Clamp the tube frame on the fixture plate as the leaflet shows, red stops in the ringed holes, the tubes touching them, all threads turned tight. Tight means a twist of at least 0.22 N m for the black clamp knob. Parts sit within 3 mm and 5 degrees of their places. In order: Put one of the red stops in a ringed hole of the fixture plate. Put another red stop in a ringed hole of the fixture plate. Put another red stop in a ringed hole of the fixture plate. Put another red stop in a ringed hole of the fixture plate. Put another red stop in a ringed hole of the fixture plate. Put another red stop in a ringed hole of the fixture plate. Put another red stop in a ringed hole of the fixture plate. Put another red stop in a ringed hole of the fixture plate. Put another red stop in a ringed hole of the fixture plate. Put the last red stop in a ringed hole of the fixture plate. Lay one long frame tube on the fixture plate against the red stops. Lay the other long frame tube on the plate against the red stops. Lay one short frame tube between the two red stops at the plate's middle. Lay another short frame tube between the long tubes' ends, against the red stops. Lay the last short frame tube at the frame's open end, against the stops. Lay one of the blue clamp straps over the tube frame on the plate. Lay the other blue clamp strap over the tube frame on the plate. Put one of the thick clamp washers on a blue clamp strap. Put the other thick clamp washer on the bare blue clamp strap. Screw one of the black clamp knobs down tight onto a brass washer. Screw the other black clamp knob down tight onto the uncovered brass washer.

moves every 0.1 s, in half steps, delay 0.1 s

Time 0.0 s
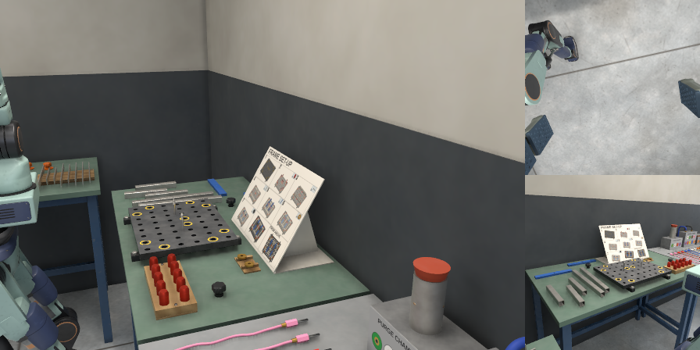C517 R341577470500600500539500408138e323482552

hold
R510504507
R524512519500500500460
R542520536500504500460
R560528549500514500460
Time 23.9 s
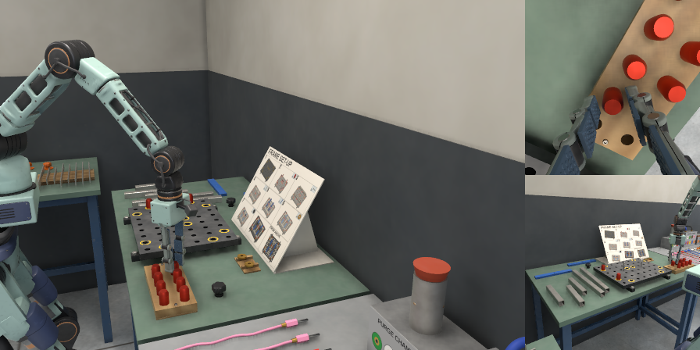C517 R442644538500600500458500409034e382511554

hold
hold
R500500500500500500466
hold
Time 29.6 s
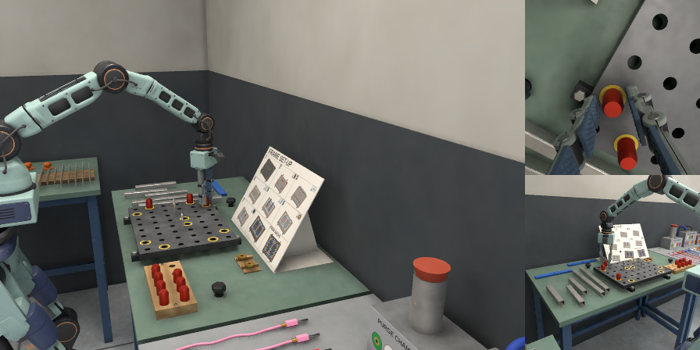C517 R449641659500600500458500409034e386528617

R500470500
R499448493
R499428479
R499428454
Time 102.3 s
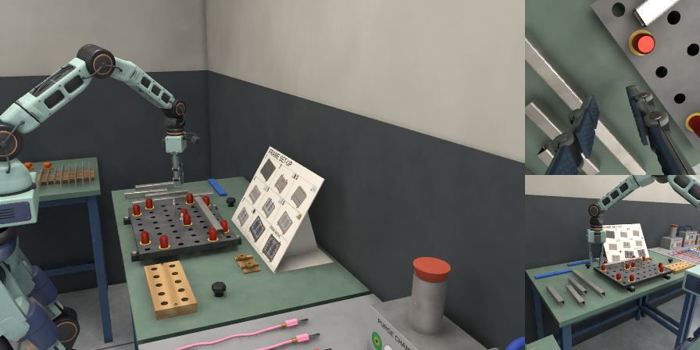C517 R419633683500600500502500400037e374516622

R461524557502458501500
R476526537502468501500
R486526522502478501500
R494520511500486500500
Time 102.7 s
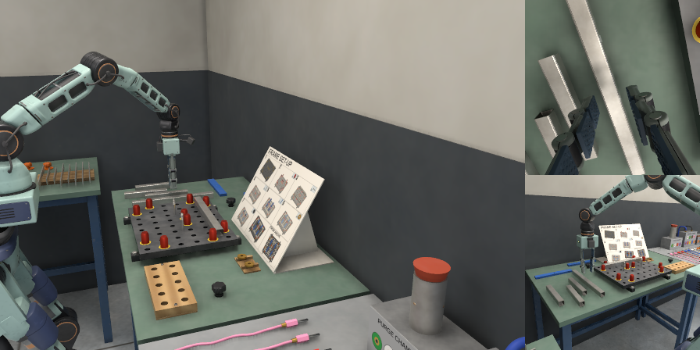C517 R412638694500600500531500405037e374523629

R498510504
hold
hold
hold
R501518498
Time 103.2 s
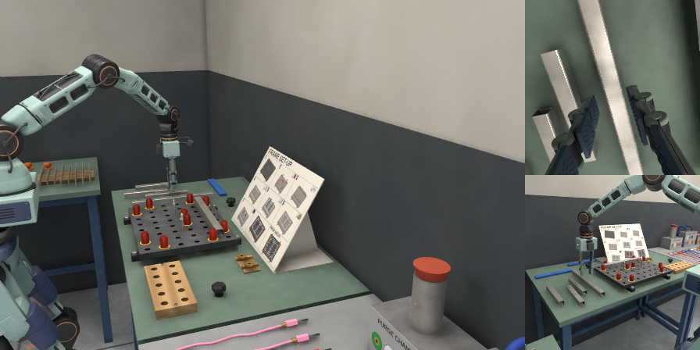C517 R412640695500600500535500406037e374525631

R501538498
R503546499
R502538501
R500530500
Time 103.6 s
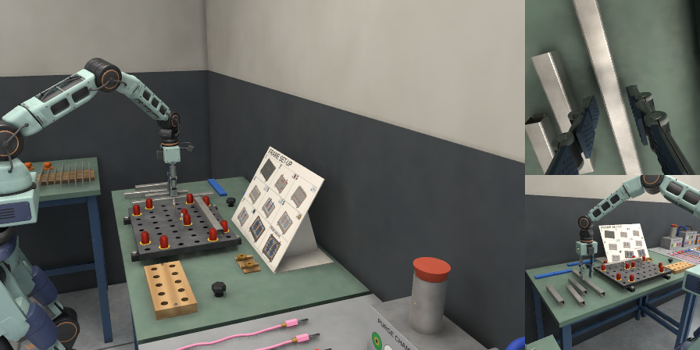C517 R412647695500600500535500406037e375528632

R500520500
R501514498
R501510498
R500506500
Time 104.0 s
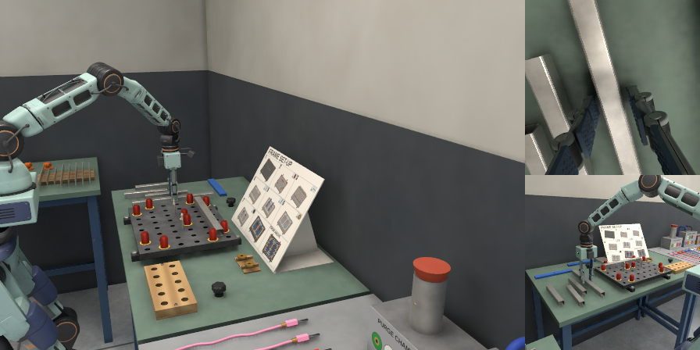C517 R412651695500600500535500406037e376531633

hold
R500500500500500500463
hold
hold
